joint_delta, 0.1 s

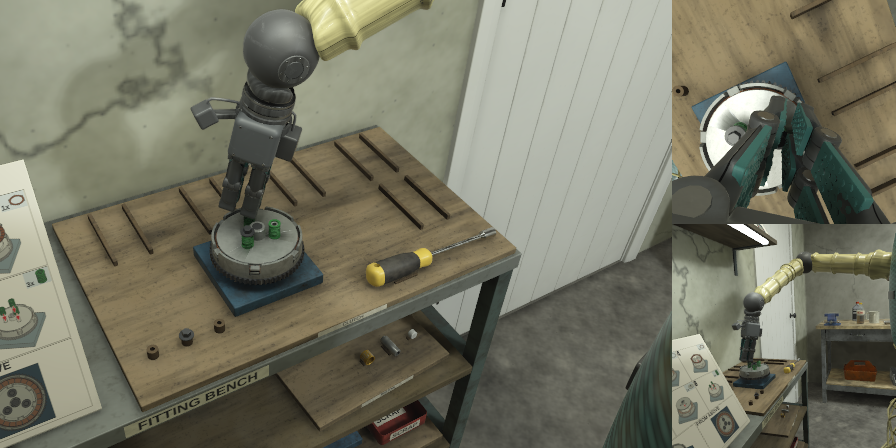R joints 104 29 58 104 89 52 -146, 753 -22 125, 17 15 -98, 65 -76 0, 9. Torso joints 740. Base. Camera 105 406 747, 56 -52 -65, -64 -77 6

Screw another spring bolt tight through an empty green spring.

R503490493504466516684491 T501 B500500500
